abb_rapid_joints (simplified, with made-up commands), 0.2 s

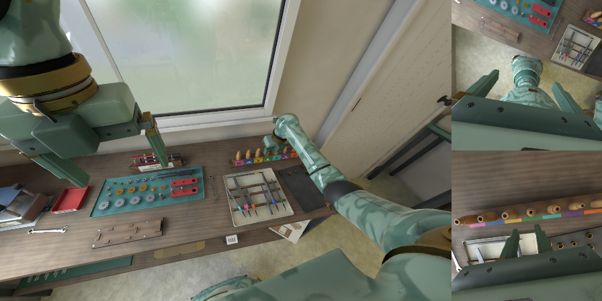R joints 37 29 -11 78 65 -109 41, 568 -384 806, 24 0 -97, -4 -100 -1, 32. L joints 145 29 -105 120 158 -95 111, 339 86 1156, 1 -1 -100, 0 -100 1, 110. Torso joints 313. Base. Camera 152 -25 1349, 65 -21 -73, -30 -95 0
T_ROB_R: MoveAbsJ [37.5,28.8,-11.1,77.8,65.2,-108.8,40.6], v10, fine, tool0;
T_ROB_R: g_MoveTo 32.4;
T_ROB_L: MoveAbsJ [144.6,29.0,-104.8,119.6,158.4,-95.3,110.7], v10, fine, tool0;
T_ROB_L: g_MoveTo 110.0;
Set_torso [313.4];
Set_base [0.0,0.0,0.0];

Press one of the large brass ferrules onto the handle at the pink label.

T_ROB_R: MoveAbsJ [28.2,34.0,-7.2,83.0,67.7,-101.9,30.9], v300, fine, tool0;
